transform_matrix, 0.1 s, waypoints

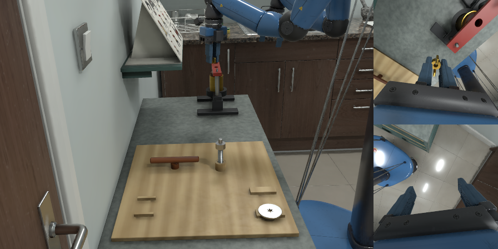R 307 -412 1031, 15 1 -99, 72 -69 11, 94. L 526 -25 1044, 5 1 -100, -76 -65 -4, 19. Base. Camera 335 1395 1408, 19 -89 -40, -98 -19 -4
right matrix: 0.679 0.718 0.154 0.307 0.726 -0.688 0.009 -0.412 0.112 0.106 -0.988 1.031; gripper: 0.094
left matrix: 0.648 -0.760 0.046 0.526 -0.761 -0.648 0.012 -0.025 0.020 -0.043 -0.999 1.044; gripper: 0.019
base: 0.000 0.000 0.000

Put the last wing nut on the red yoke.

right matrix: 0.679 0.718 0.154 0.307 0.725 -0.688 0.013 -0.412 0.115 0.103 -0.988 1.030
left matrix: 0.667 -0.745 0.020 0.519 -0.745 -0.667 0.006 -0.047 0.009 -0.019 -1.000 1.033; gripper: 0.011
